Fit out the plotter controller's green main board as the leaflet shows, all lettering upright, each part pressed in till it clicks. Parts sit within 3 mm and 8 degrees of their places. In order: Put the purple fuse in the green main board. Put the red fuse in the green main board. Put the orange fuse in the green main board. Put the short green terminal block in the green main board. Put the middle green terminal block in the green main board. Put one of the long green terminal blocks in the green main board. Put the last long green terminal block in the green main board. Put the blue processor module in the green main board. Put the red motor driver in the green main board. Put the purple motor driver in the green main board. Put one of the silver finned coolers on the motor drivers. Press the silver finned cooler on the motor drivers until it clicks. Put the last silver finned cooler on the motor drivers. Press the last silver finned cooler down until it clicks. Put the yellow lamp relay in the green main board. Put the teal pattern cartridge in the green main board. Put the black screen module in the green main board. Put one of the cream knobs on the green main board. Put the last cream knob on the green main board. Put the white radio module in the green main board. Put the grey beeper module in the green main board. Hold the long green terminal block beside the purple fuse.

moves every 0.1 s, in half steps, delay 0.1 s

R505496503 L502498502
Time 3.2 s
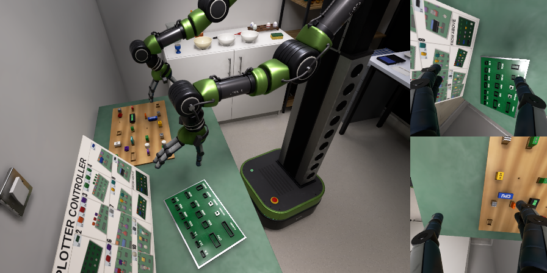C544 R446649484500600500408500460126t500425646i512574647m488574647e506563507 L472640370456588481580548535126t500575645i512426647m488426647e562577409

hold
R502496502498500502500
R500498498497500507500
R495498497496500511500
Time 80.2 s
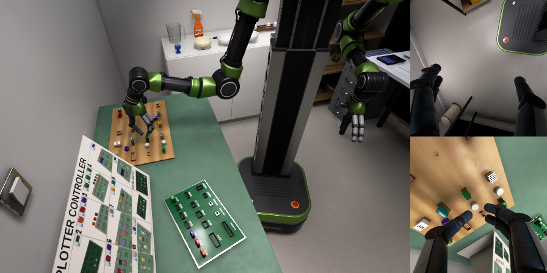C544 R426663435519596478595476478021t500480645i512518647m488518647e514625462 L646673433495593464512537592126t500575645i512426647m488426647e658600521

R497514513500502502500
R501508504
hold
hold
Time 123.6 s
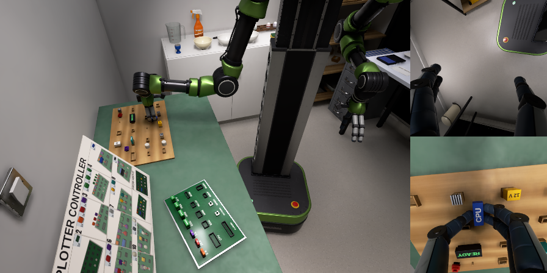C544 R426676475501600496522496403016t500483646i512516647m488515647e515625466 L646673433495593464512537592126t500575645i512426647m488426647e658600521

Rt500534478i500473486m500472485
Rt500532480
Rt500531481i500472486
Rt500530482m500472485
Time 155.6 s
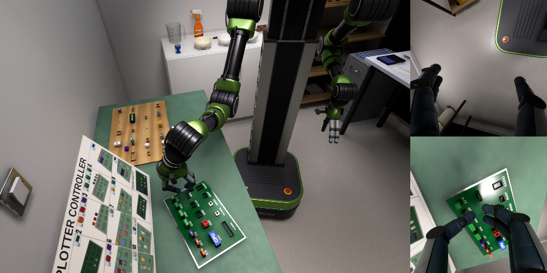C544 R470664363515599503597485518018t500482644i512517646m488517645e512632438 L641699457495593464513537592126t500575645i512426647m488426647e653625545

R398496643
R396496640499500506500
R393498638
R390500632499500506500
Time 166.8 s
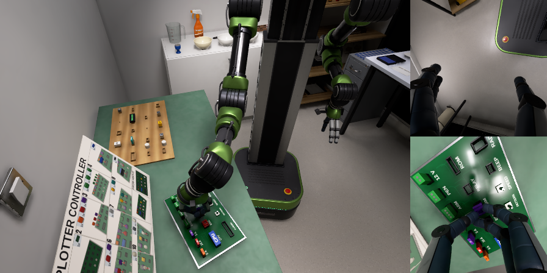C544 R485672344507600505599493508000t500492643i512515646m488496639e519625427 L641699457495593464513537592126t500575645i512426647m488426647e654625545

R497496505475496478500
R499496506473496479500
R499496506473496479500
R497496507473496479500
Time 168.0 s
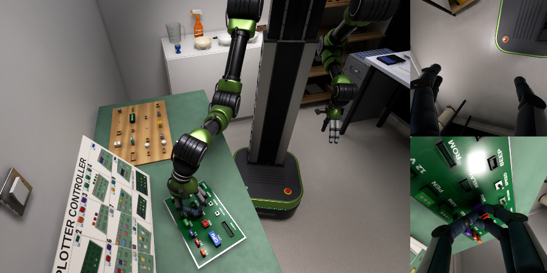C544 R485672345531593478595473518000t500492643i512515646m488496639e514634439 L641699457495593464513537592126t500575645i512426647m488426647e654625545

R516442509
R534430518
R570434533498500500500
R602452549
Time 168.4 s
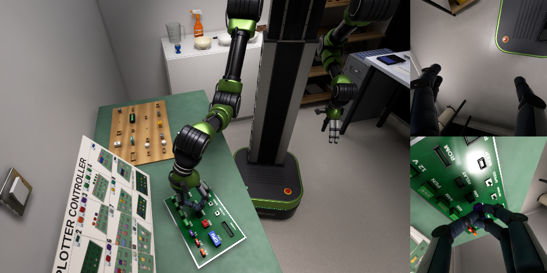C544 R487663346531592477595473518000t500492643i512515646m488496639e515634439 L641699457495593464513537592126t500575645i512426647m488426647e654625545

R626482560498498500500
R634512565
R613548555
R584574542
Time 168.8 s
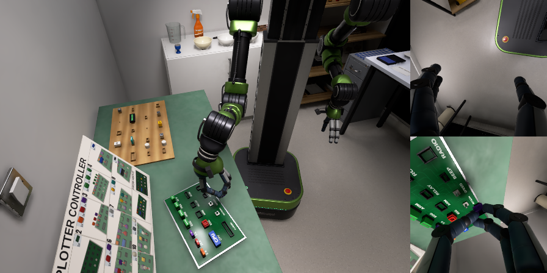C544 R507661355530592476595474519000t500492643i512515646m488496639e523641446 L641699457495593464513537592126t500575645i512426647m488426647e654625545

R550580525
R526574515
R510554508
R505534503
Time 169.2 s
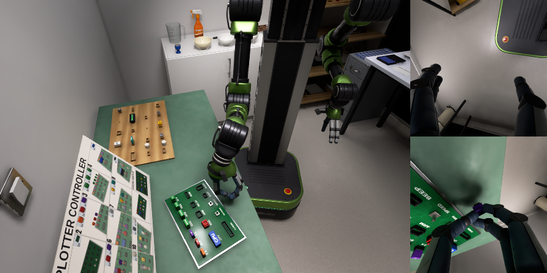C544 R515673359530592477595474519000t500492643i512515646m488496639e528646455 L641699457495593464513537592126t500575645i512426647m488426647e654625545

R502516502
hold
hold
R500500502498500500500
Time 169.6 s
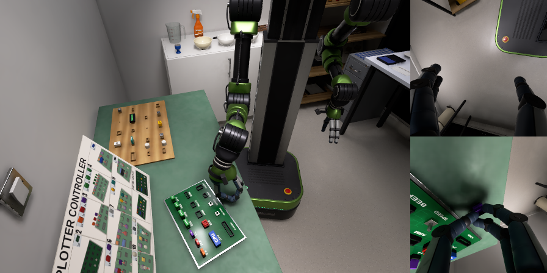C544 R515676359531592477595473519000t500492643i512515646m488496639e529646456 L641699457495593464513537592126t500575645i512426647m488426647e654625545

hold
hold
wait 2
R500502502496500501500
R500504502
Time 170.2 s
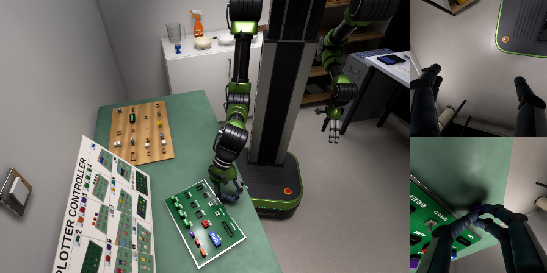C544 R515677359530592476595474519000t500492643i512515646m488496639e529647457 L641699457495593464513537592126t500575645i512426647m488426647e654625545

R500510502496502501500
R500510502
R500514502
hold
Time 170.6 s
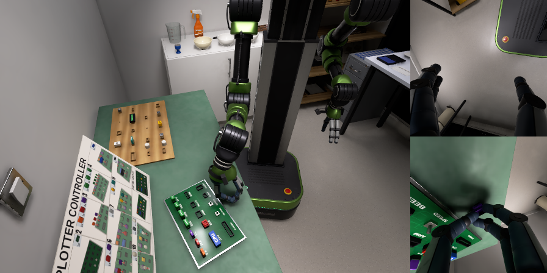C544 R515678359530592474595474519000t500492643i512515646m488496639e529647458 L641699457495593464513537592126t500575645i512426647m488426647e654625545

R500498502
hold
hold
hold
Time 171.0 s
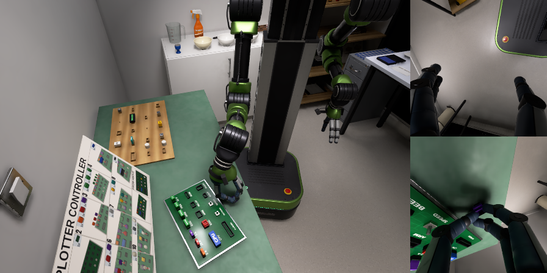C544 R515678359530592474595475519000t500492643i512515646m488496639e529647458 L641699457495593464513537592126t500575645i512426647m488426647e654625545

hold
hold
R498498502t500515493i500469482
Rt500506498i500485494m500498499
R500496498t500499500i500501500m500501500
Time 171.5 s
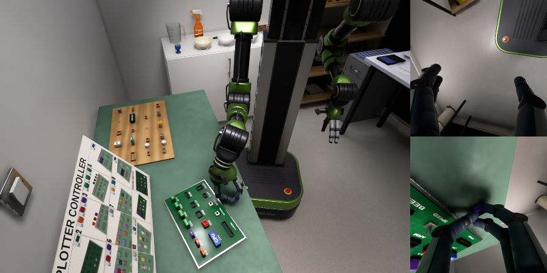C544 R515678359530592474595474519000t500491644i512515646m488496639e529647458 L641699457495593464513537592126t500575645i512426647m488426647e654625545

R501498496
R501498496t500498500i500501500m500502500
Rt500497500i500501499m500503500
Rt500493501i500504499m500511502
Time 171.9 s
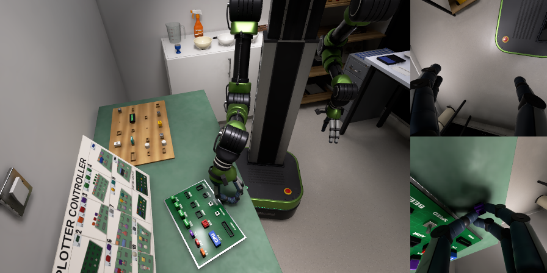C544 R515678358530592474595474519000t500490643i512518647m488497640e529647458 L641699457495593464513537592126t500575645i512426647m488426647e654625545

Rt500486501i500511499m500522505
Ri500510500m500522506
Rt500491501i500504500m500517504
Ri500499501m500510503
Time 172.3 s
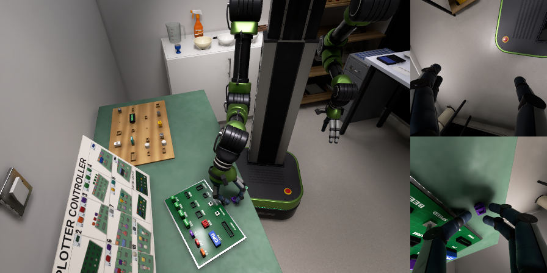C544 R515678358530592474595474519028t500477645i512527646m488517645e529647458 L641699457495593464513537592126t500575645i512426647m488426647e654625545

Ri500498500
Rt500498500
Ri500499500m500502500
Rt500498501
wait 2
R500486502
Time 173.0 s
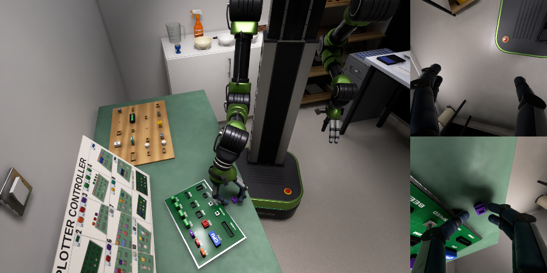C544 R515678358530592474595475519034t500474646i512525647m488525647e529647458 L641699457495593464513537592126t500575645i512426647m488426647e654625545

R500474500502498502500t500502500i500496500m500497500
R502460500510490510500t500509497i500493498m500493498
R506456501519480523500t500522492i500484495m500484495
R511464502527470533500t500505499i500497500m500497500
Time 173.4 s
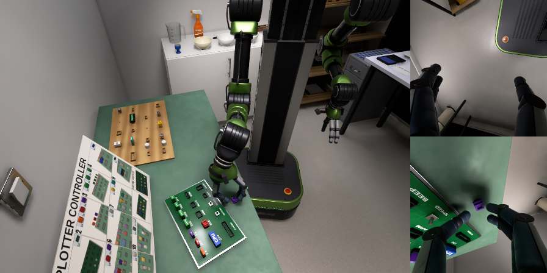C544 R515674358528593477595477521024t500479644i512520646m488521646e529646456 L641699457495593464513537592126t500575645i512426647m488426647e654625545

R515478503533466540500t500494503i500504502m500504502
R513494503530468539500t500489504m500507503
R511504502523474534500
R504510501515484522500
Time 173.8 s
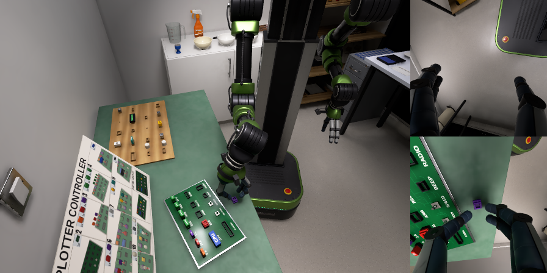C544 R517671359510599496593492535025t500479645i512521647m488520646e532643449 L641699457495593464513537592126t500575645i512426647m488426647e654625545

R502512502
hold
hold
hold
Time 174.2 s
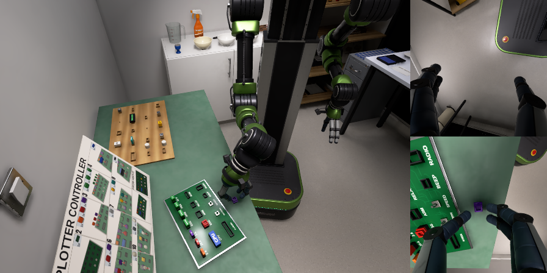C544 R517673359503600501592496539027t500478645i512522647m488521647e534642447 L641699457495593464513537592126t500575645i512426647m488426647e654625545

hold
R500510502
R500520502
R501528504
R500528502
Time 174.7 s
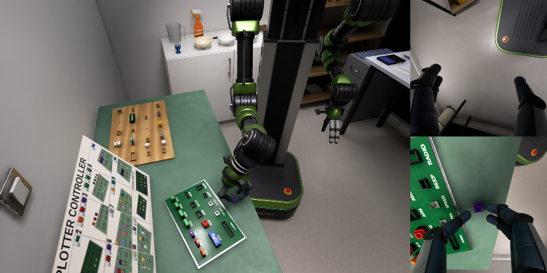C544 R517674359503600502592496539027t500478645i512522647m488521647e534642448 L641699457495593464513537592126t500575645i512426647m488426647e654625545

R500524502
R500516502
hold
hold
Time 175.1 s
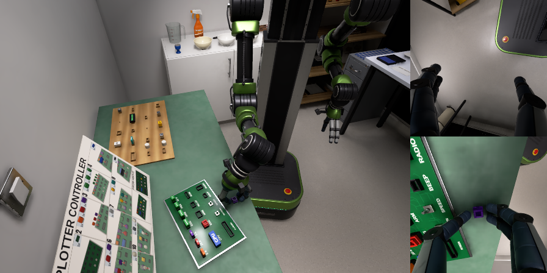C544 R517678359503600502592496539027t500478645i512522647m488521647e534643449 L641699457495593464513537592126t500575645i512426647m488426647e654625545

R500500502
R500500502
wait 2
Rt500504500i500495500m500496500
Rt500505500m500495500
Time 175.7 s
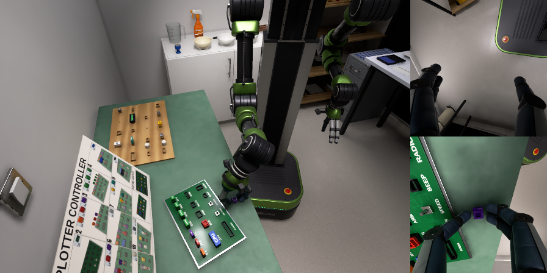C544 R517679359503600501592496539027t500478645i512521647m488521647e534643449 L641699457495593464513537592126t500575645i512426647m488426647e654625545

Ri500495500m500495500
Rt500505500i500495500m500495500
R500500500t500505500i500495500m500495500
Rt500499500i500494500m500495500
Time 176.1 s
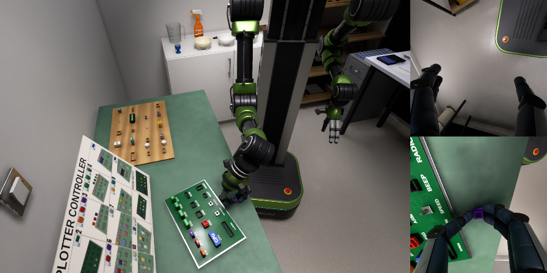C544 R517679359503600501592496539016t500483646i512516647m488516647e534643449 L641699457495593464513537592126t500575645i512426647m488426647e654625545

Rt500503499i500497499m500497499
Rt500509496i500493497m500493497
Rt500516493i500491495m500490495
Rt500516493i500490495
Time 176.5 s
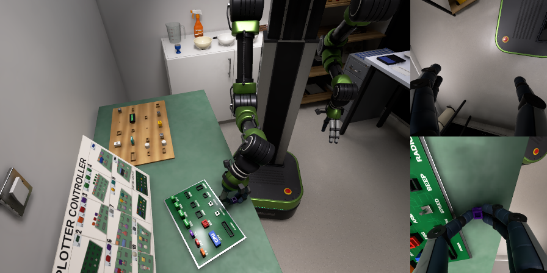C544 R517679359503600501592496539014t500483645i512514647m488514647e534643449 L641699457495593464513537592126t500575645i512426647m488426647e654625545

Ri500489496m500489496
Rt500514495
R501488504t500521490i500483493m500482492
R500472502t500529484i500476488m500475488
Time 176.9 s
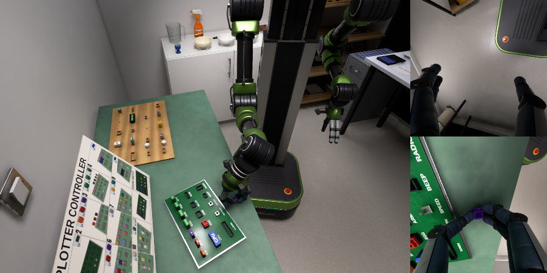C544 R517679359503600501592496539012t500485644i512514647m488514647e534643449 L641699457495593464513537592126t500575645i512426647m488426647e654625545

R496448501t500529483i500475487m500474487
R489422496502502500500t500524486i500469484m500487494
R465410487504508497500t500521488i500464481m500498500
R429410470505512497500t500520489i500463480
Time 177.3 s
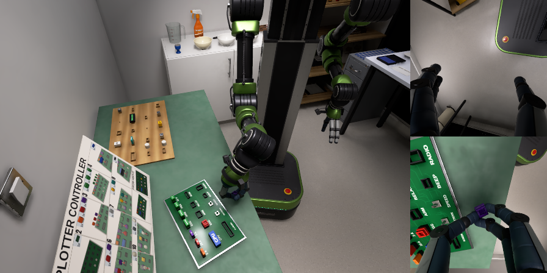C544 R516671358503600502592496539000t500493641i512518648m488499640e534642447 L641699457495593464513537592126t500575645i512426647m488426647e654625545

R392430452507518494500
R366460442509522492500
R364496442509524492500
R377530449507520493500i500463479m500500501
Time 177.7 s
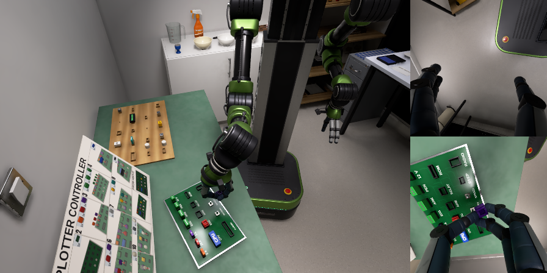C544 R500661351507600506595492529000t500493641i512518648m488499640e527634435 L641699457495593464513537592126t500575645i512426647m488426647e654625545

R411554465505516495500
R445566481
R474560493500506500500
R491542498
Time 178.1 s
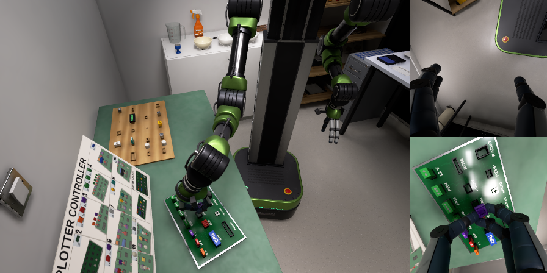C544 R486669345511599508597487521000t500493641i512518648m488499641e518625427 L641699457495593464513537592126t500575645i512426647m488426647e654625545

R498524500t500520489i500462478m500501501
hold
hold
hold
